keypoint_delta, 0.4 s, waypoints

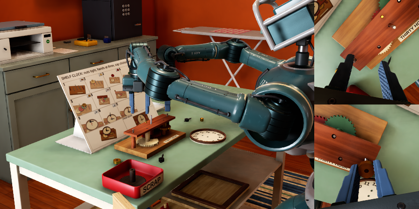R 38 488 1509, 0 100 0, 2 0 100, 23. L -63 452 1367, 0 100 0, 100 0 -9, 41. Base. Camera 604, 0 30 95, 100 0 0

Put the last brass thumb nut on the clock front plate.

R499502500501499522499499476 L448531421495500524509500475 B500500500
